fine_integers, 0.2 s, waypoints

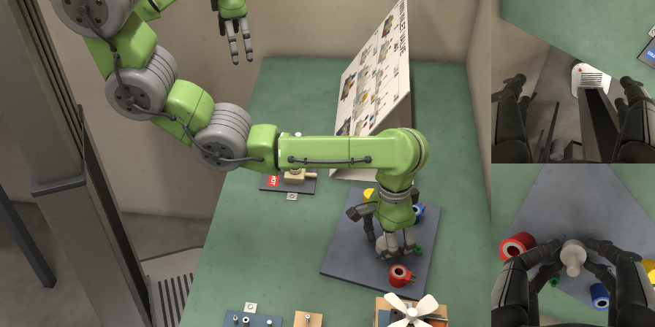R 502 -396 31, 0 0 -100, -8 100 0, 32, tips 18 -24 146, 18 24 146, -18 23 146, -18 -24 146. L 349 205 190, 0 0 -100, 0 -100 0, 126, tips 18 74 147, 18 -74 147, -18 -74 147, -18 74 147. Base. Camera 136 -987 908, 12 72 -69, 96 -25 -9
50153,-39644,3078,-1216,31345,-1,3226,1848,-2400,14623,1842,2426,14612,-1842,2344,14628,-1842,-2371,14617,34913,20510,19007,-31404,-4,32,12610,1842,7400,14657,1842,-7408,14654,-1842,-7408,14654,-1842,7408,14654,0,0,0

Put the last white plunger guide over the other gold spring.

50153,-39625,3109,-1212,31341,-8,2616,1848,-2000,14623,1842,2026,14612,-1842,1944,14628,-1842,-1971,14617,34901,20520,19012,-31404,-4,48,12610,1842,7401,14657,1842,-7408,14653,-1842,-7408,14653,-1842,7408,14653,2,0,0
